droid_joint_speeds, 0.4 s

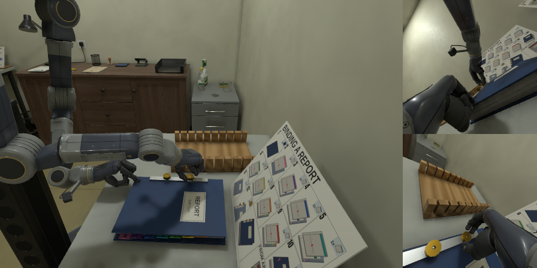R joints -5 10 -5 75 32 -48 -45, 509 -46 63, 12 11 -99, 73 67 16, 25, tips 16 28 124, 23 69 125, 6 67 125, -10 40 65, -21 40 59. L joints 54 -13 -119 40 -112 -86 134, 325 -42 41, 81 9 -58, -57 -8 -82, 0, tips 21 -44 80, 17 -49 125, 6 -43 74, -10 -40 66, -22 -39 60. Torso joints 680. Base. Camera 519 -672 561, 4 88 -48, 100 -4 1

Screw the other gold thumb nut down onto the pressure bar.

[0.07, 0.06, 0.01, -0.10, 0.23, -0.12, -0.35, 0.77, -0.003, -0.019, 0.005, 0.001, -0.013, 0.002, 0.000, -0.014, 0.003, 0.000, -0.002, 0.003, -0.001, -0.002, 0.002, 0.00, 0.00, 0.00, 0.00, 0.00, 0.00, 0.00, 1.00, 0.000, 0.000, 0.000, 0.000, 0.003, 0.000, 0.000, 0.000, 0.000, 0.000, 0.000, 0.000, 0.000, 0.000, 0.000, 0.000, 0.000, 0.000, 0.000]
